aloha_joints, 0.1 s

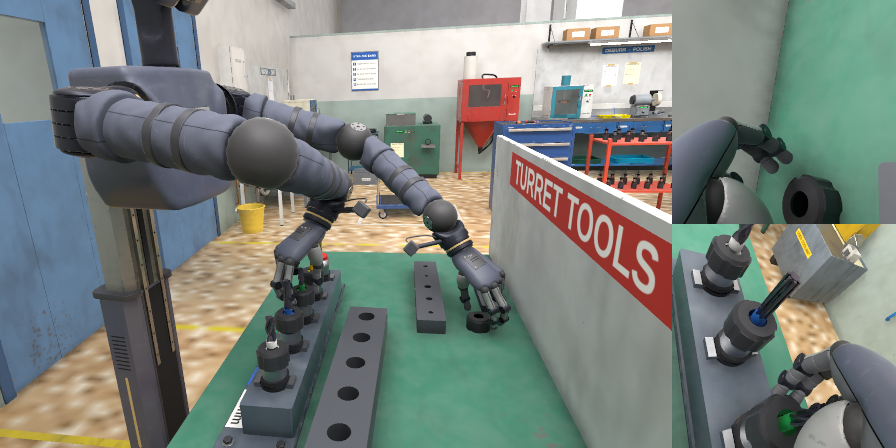R joints 84 13 -109 102 101 -101 -145, 358 -83 119, 0 0 -100, -57 -82 0, 43, tips 15 16 125, 24 74 126, 6 75 125, -9 41 64, -21 40 58. L joints 75 13 -110 51 77 -24 2, 703 64 36, 17 16 -97, -69 72 -1, 68, tips 15 -4 124, 24 -87 126, 6 -87 126, -10 -40 61, -21 -40 55. Torso joints 812. Base. Camera 646 -811 494, -27 92 -29, 96 27 -4
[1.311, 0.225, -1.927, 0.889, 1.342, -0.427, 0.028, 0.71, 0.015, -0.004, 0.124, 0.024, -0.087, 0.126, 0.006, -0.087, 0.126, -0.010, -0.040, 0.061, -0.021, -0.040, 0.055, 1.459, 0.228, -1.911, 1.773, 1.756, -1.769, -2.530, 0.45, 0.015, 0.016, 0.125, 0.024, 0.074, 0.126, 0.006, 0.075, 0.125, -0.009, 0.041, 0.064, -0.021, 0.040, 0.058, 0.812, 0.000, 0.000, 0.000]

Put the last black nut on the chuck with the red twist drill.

[1.296, 0.236, -1.844, 0.846, 1.521, -0.483, -0.107, 0.69, 0.015, -0.006, 0.124, 0.023, -0.087, 0.126, 0.006, -0.088, 0.126, -0.010, -0.040, 0.063, -0.021, -0.040, 0.059, 1.437, 0.298, -1.867, 1.723, 1.877, -1.690, -2.300, 0.29, 0.016, 0.037, 0.121, 0.022, 0.062, 0.124, 0.006, 0.062, 0.123, -0.010, 0.041, 0.062, -0.021, 0.040, 0.056, 0.810, 0.000, 0.000, 0.000]
